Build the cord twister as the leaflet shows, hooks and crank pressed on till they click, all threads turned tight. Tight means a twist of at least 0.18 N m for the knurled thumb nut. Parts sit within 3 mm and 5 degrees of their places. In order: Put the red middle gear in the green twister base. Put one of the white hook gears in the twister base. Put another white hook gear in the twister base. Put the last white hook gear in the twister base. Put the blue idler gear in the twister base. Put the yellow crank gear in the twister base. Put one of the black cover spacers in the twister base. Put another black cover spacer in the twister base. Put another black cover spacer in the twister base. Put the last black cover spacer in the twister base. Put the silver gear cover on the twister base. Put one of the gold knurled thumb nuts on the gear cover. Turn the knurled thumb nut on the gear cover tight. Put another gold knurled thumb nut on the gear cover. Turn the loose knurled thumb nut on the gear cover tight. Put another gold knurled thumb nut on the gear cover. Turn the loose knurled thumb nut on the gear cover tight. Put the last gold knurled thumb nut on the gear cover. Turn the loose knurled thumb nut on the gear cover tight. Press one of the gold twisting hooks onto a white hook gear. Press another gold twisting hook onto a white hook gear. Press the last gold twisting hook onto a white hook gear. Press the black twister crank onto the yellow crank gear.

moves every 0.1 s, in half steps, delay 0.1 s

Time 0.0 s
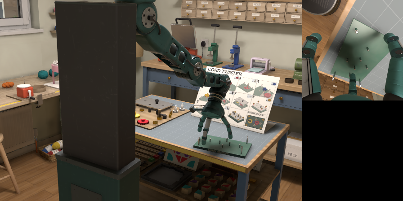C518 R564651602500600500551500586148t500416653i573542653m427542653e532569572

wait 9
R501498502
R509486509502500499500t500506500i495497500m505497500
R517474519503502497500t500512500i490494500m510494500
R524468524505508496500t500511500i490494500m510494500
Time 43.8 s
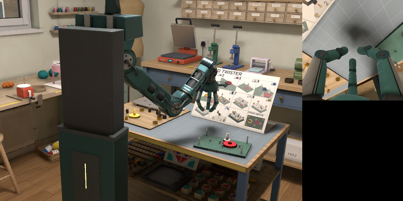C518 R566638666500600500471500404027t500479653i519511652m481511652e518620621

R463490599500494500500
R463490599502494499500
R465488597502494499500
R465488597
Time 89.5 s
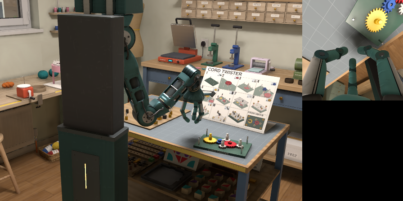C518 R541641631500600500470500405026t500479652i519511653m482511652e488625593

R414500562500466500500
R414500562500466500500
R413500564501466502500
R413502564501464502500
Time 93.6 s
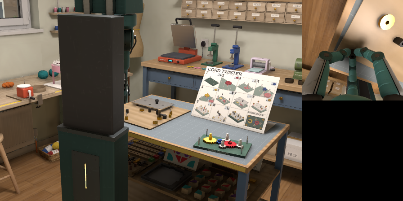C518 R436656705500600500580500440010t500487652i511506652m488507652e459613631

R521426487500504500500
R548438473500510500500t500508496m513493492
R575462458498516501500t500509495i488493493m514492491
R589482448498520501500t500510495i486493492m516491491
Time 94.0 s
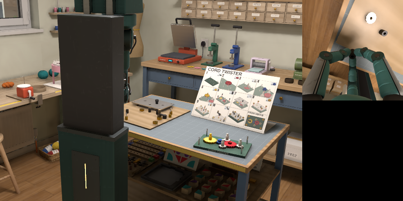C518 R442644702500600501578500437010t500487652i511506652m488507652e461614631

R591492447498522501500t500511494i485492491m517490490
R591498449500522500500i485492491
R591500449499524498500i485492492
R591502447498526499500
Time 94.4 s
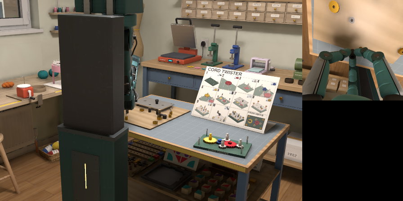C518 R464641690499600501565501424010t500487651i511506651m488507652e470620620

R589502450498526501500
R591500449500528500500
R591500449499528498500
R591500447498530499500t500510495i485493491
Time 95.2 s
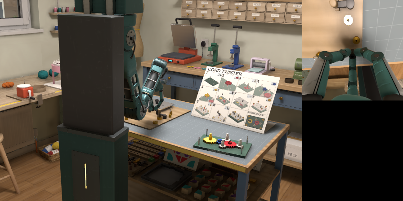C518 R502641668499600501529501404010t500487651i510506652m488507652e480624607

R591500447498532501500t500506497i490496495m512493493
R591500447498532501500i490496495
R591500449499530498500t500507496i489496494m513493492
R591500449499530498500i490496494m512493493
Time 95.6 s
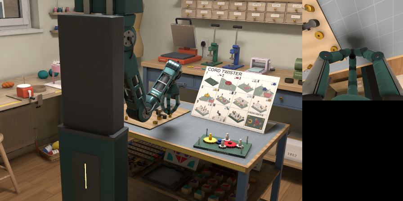C518 R524641656499600500502500400010t500487652i511506652m488507652e487623602

R589500450499530498500i489496494m513493493
R589500450499528498500t500509496i487495493m515492492
R591500449499528498500t500510495i485494492m516491490
R591500449499526498500t500506497i489496495m512493493
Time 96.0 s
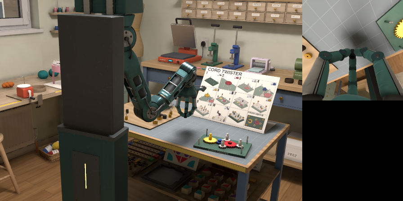C518 R545642645499600501479500402010t500487651i511506651m488507652e496621599

R591500447499524498500t500507497i489496495m513493493
R589500448499524498500t500506497i490496495
R589498450500524500500t500507497i488496494
R589498450500522500500t500509496i487495493m515492492
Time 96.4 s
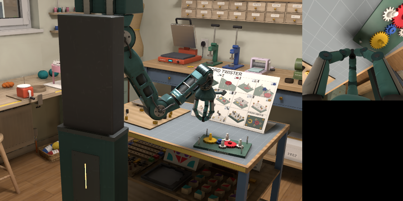C518 R565642633499600501461500408010t500487651i511506652m488507652e506616597

R591500449498520499500t500510495i485494492m516491490
R591500449499518498500i484494492m517490490
R591500447499518498500i485494492
R589502448499516498500i485494492
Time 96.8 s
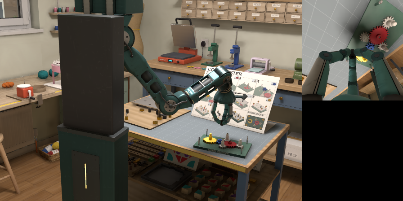C518 R583642624499600500449500414010t500487651i510506652m488507652e516611594

R587504450499516498500i485494491
R578510455499514498500i485494491
R564518464499510498500i485494491
R540524479i485494492
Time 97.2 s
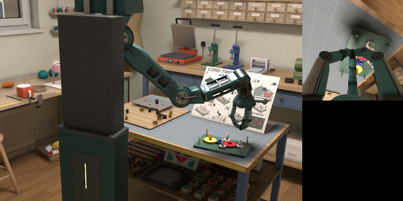C518 R603644612499600500438499421010t500487651i510506651m488507652e530598590

R517524493499502498500i485494492
R502514499t499508496i487496493m515492491
R498504501t499506497i490497495m513493493
Ri490497495
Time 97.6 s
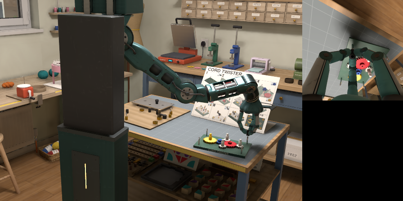C518 R607647610499600500437499423010t500487651i510506652m488507652e531597589

Ri489497495
Ri489497495
R500502500i489497495
R500506500i489497495
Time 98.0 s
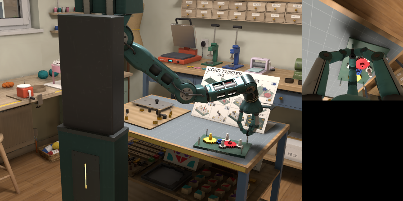C518 R607648610500600500437500422010t500487651i511506652m488507652e531597589

R500508500i489497495
R500510500i489497495
R500510500i489497495
R500510500i489497495
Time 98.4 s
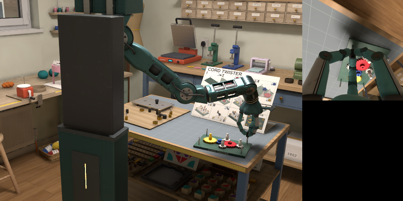C518 R607650610499600500437500422010t500487651i511506652m488507652e531597589

R500512500i489497494
R498512501i489497494
R498512501i489497495
R498516501t499508496i488497494m515492491
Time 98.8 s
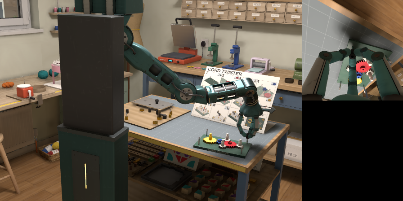C518 R607651610500600500437500422010t500487651i511506651m488507652e531597589

R499518498t499509495i486496493m516491490
R502512499t499506497i489497495m513492492
R500510500i489497495
R498508501i489497495
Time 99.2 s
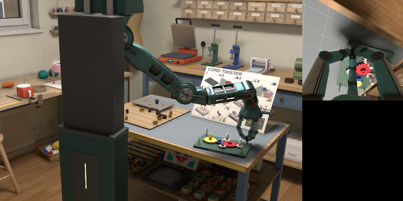C518 R607655610499600500437499422010t500487651i511506652m488507652e531597589

R498510501i489497495
R500512500t499506497i489497495
R502512501t499506497i489497495
R500510500t499506497i489497495
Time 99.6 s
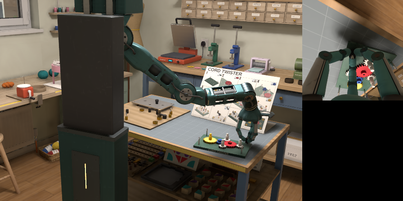C518 R607657610499600500437500422010t500486651i511506652m488507652e530598589

R498506501t499506497i489497495
R500504500t499506497i489497495
Rt499506497i489497495
Rt499508497i487497494m515492492
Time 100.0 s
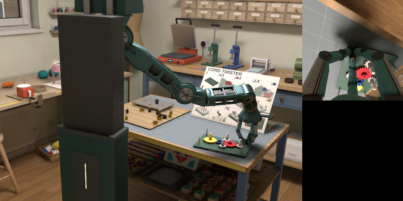C518 R607658610500600500437500422010t500486651i511506652m488507652e531597589

Rt499509496i486496493m516491491
Rt500505498i493498497m508495496
Rt500499500i500500501m501500500
Ri501501500m499500500
Rt500498500i502501500m499501500
Rt500498499i502501499m499501499
Rt500497500i502501500m498501500
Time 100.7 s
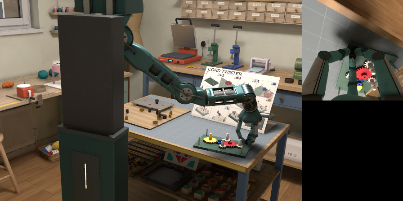C518 R607659610499600500437500422015t500484651i513507652m486508652e531597589

Rt500495500i505503500m495503500
Rt500496501
Rt500497501i504502500
Rt500498501
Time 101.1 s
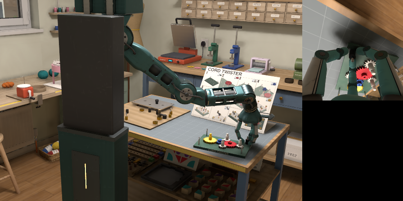C518 R607659610500600500437500422024t500480652i517510652m482510652e531597589

R500490500
R500472500
R491452505
R479434515500496500500
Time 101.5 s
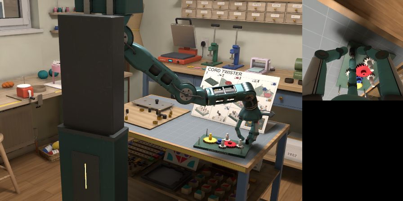C518 R607653610500600500437500422026t500478653i518510652m481511652e530598589

R459434529500492500500
R436452545500488500500
R421474558500484500500
R414488562501482502500
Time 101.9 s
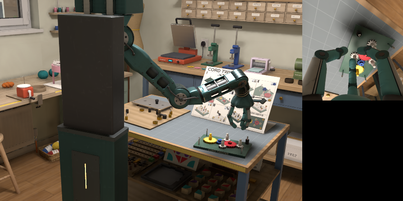C518 R594642619501600500444501417027t500478653i518511652m481511652e522606593

R412496562501482502500
R414500562501482502500
R416502561501480502500
R416500561501478502500
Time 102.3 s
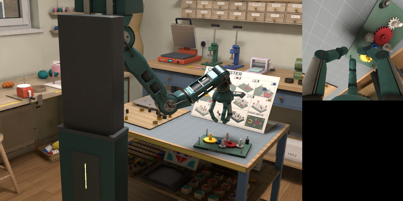C518 R575641632501600500457501410027t500478653i518511652m481511652e511613598

R414500562501478502500
R414500560501476502500
R416500559500474500500
R416500561498474501500
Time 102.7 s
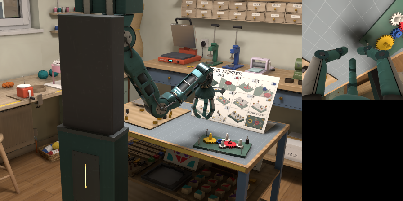C518 R556641645501600500474500403027t500478653i518511652m481511652e501618602

R416502561501474502500
R416502559501474502500
R416500559501474502500
R416498561501472502500
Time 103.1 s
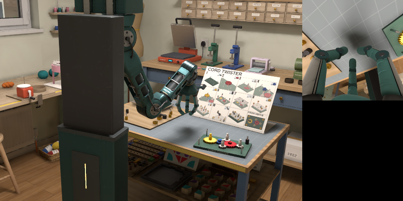C518 R537641659500600500494500400027t500478653i518511652m481511652e493620606

R414500562501470502500
R414500562500470500500
R416500561500472500500
R416500561501472502500
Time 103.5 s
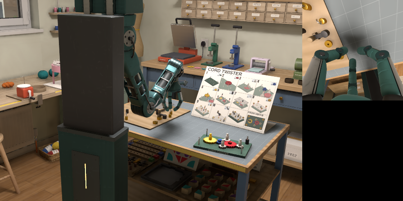C518 R518641672501600499516499401027t500478653i518511652m481511652e487620611

R416500559501472502500
R416500559502472501500
R416500561502474501500
R416498561500474500500
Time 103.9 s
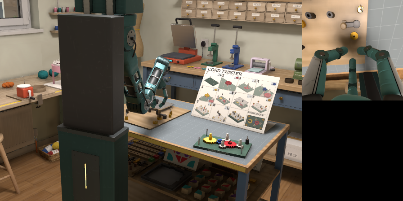C518 R499641685500600500537500407027t500478653i518511652m481511652e482619618

R414500560500474500500
R414500560501476502500
R416500561501476502500
R416502561502478501500
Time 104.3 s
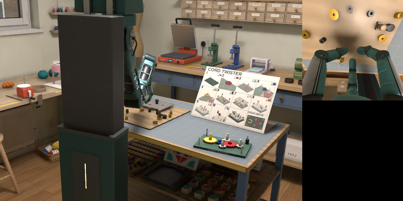C518 R480641698500600499554499416027t500478653i518511652m481511652e476615628

R421510556502480501500
R433518548500484500500
R452522534500488500500
R472524519502492501500
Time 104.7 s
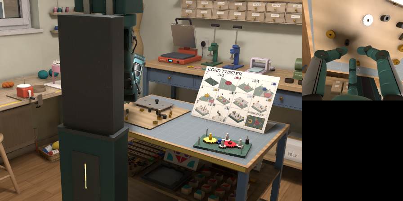C518 R465645709501600499564499423027t500478653i518511652m481511652e470611634

R488520508
hold
hold
hold
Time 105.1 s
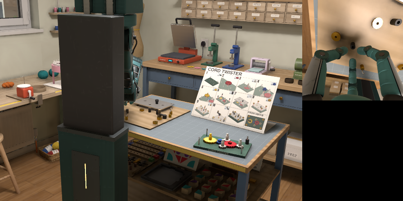C518 R463648710500600500565500424027t500478653i518511652m481511652e469611634

R502518501t500505500i497498500m504498500
R502536501
R502544499t500505500m504498500
R500542500t500505500i497498500m504498500
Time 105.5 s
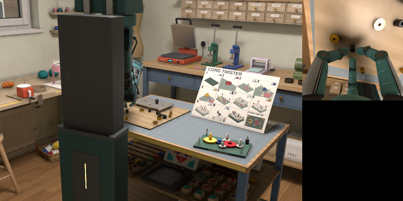C518 R464654710500600500565500424019t500483653i516509652m484509652e470612633

R500532500t500505500i497498500m504498500
R500520500t500505500i497498500m504498500
R500510500t500501500i496498500m502499500
Rt500503498i497498498m504498498
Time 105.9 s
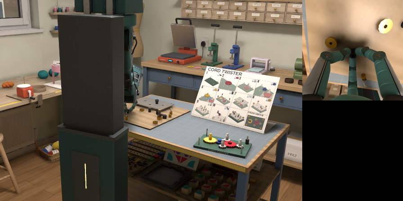C518 R464659710500600500565500424013t500487653i513508653m486508653e469613632

Rt500508496i491495495m511494494
Rt500512494i487492492m515491491
R500498500t500509495i490494494m512493493
R500482500t500508496
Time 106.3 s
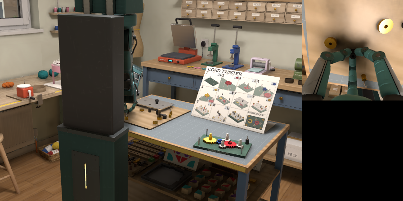C518 R464659710500600500565500424010t500488652i512507651m487507652e469613632

R502462499
R508438493500502500500i491495495
R520426483500504500500
R546438465500510500500t500509496i490494495m512493493
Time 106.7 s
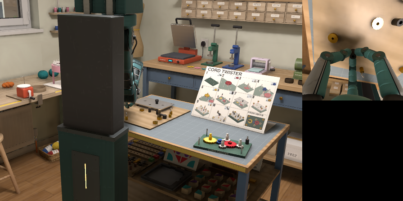C518 R466647708500600501564501423010t500488652i512507651m487507652e470612633

R569462445498516501500t500510495i488493494m514492492
R580482434498520501500t500511494i487493492m515491491
R582494433498522501500t500512494i486492492m516491490
R582498433498522501500
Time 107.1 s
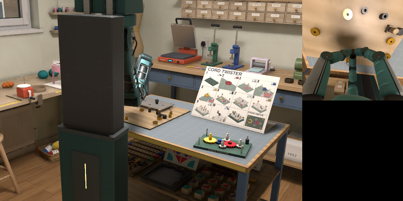C518 R482641695499600501552501415010t500488652i512507651m488507652e477616625

R582500433499524498500
R583502435499526498500t500510495i488493493m515491491
R583502435498526501500t500511494i486493492m516490490
R583500435498526501500t500510495i489494494m514492492
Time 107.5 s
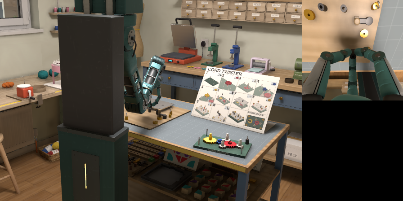C518 R501641681499600501535501406010t500488652i512507651m488507652e482620615

R582500433498526499500t500508496i491495495m511493493
R582500433499528498500t500509495i489494494m513492492
R580500434499530498500t500510495i488494493m515491491
R581500436498530499500t500512494i486493492m516490490
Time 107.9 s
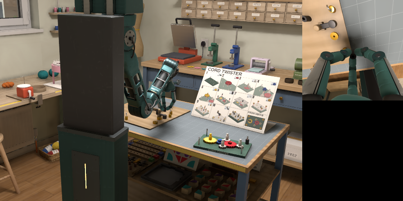C518 R519641666500600501514501401010t500488652i512507651m487507652e487622608

R583500435498530501500t500510495i488494494m514492492
R583500435500528500500t500508496i491496495m512493493
R583500435499528498500i491496495
R582500433499530498500i491496495
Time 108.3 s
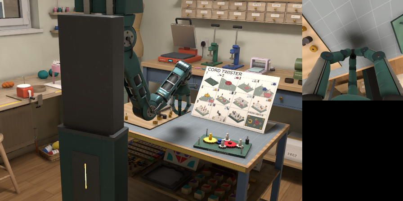C518 R537641652499600501492501400010t500488652i512507651m487507652e492621602

R582500433499528498500i489495495
R581502436498526499500t500509496i488494494m514491492
R579506436498526499500t500510495i487494493m515491491
R572512442499524498500i487494493
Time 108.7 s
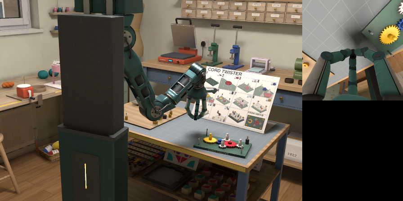C518 R556642637500600500471500404010t500488652i512507651m488507652e500620598

R559516453500518500500t500512494i486493492m516490490
R535522472500510500500i486493492
R515524487499504498500t500510495i488494494m514491492
R503516497499502498500i487494493m515491491
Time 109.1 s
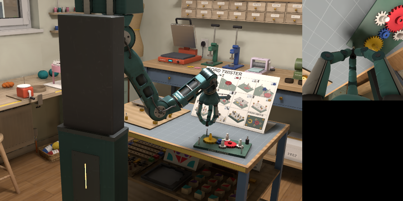C518 R564647630499600500463500407010t500489652i512507651m487507652e502619595

Ri487494493
Ri487494493
Ri487494493
R500500500i487494493
